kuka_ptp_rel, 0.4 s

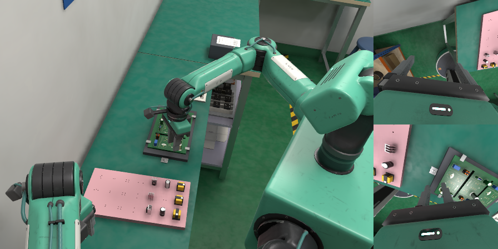R joints 89 42 -93 117 -92 88 18, 501 -154 72, 0 -1 -100, 84 -55 1, 29. L joints 109 75 -90 122 104 -103 49, 440 376 223, 0 0 -100, 0 -100 0, 110. Torso joints 544. Camera 109 632 915, 31 -69 -65, -86 -49 11

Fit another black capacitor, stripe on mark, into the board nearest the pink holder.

R: PTP_REL {A1 1.01, A2 -15.03, A3 -0.50, A4 1.04, A5 0.91, A6 -0.17, A7 -11.53}
L: PTP_REL {A1 0.34, A2 -0.12, A3 0.22, A4 -0.21, A5 0.37, A6 -0.42, A7 0.03}
SET_torso({t1 -3.8})
